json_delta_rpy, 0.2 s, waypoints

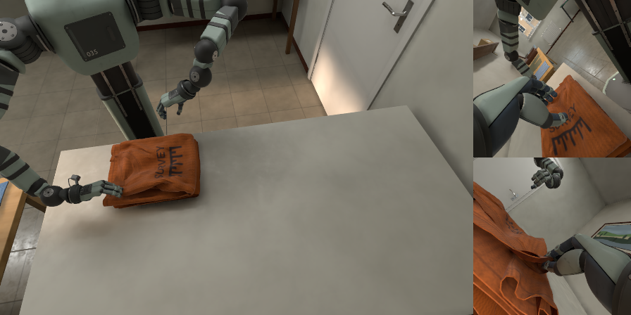R 450 -189 862, 28 65 -70, 29 64 71, 0, tips 12 33 105, 18 45 106, 3 44 106, -11 43 102. L 354 103 1011, -7 -15 -99, 39 90 -17, 35, tips 13 -15 104, 18 -63 105, 3 -63 105, -10 -63 102. Base. Camera 1021 -36 1701, -46 28 -84, 54 84 -2

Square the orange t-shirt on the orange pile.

{"right": {"position": {"x": 2.2, "y": 0.5, "z": 1.1}, "grip": 0.03, "thumb": {"thumb_x": 2.0, "thumb_y": -2.0, "thumb_z": -1.0}, "index": {"index_x": -1.0, "index_y": 5.0, "index_z": -1.0}, "middle": {"middle_x": 1.0, "middle_y": 5.0, "middle_z": -1.0}, "ring": {"ring_x": 0.0, "ring_y": 4.0, "ring_z": 0.0}}, "left": {"position": {"x": 0.0, "y": 0.3, "z": 0.0}, "rotation": {"roll": 0.1, "pitch": 0.1, "yaw": 0.2}, "thumb": {"thumb_x": 0.2, "thumb_y": -0.5, "thumb_z": 0.0}, "index": {"index_x": 0.0, "index_y": 0.8, "index_z": 0.0}, "middle": {"middle_x": 0.0, "middle_y": 0.7, "middle_z": 0.0}, "ring": {"ring_x": 0.0, "ring_y": 0.3, "ring_z": 0.0}}, "base": {"forward": -0.2, "left": -0.3, "turn_left": 0.0}}
